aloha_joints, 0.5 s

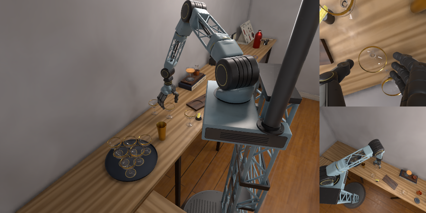R joints 63 67 15 97 -40 22 -58, 463 -504 145, -1 1 -100, 77 64 0, 108, tips 0 -66 176, 30 64 178, 0 65 178, -30 64 178. Torso joints 924. Camera 172 817 1072, 22 -79 -58, -97 -24 -5
[1.095, 1.171, 0.257, 1.698, -0.698, 0.378, -1.019, 0.71, 0.000, -0.066, 0.176, 0.030, 0.064, 0.178, 0.000, 0.065, 0.178, -0.030, 0.064, 0.178, 0.924]

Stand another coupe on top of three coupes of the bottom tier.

[1.077, 1.232, 0.234, 1.658, -0.706, 0.349, -1.011, 0.54, 0.000, -0.054, 0.176, 0.030, 0.053, 0.178, 0.000, 0.051, 0.178, -0.030, 0.052, 0.178, 0.924]
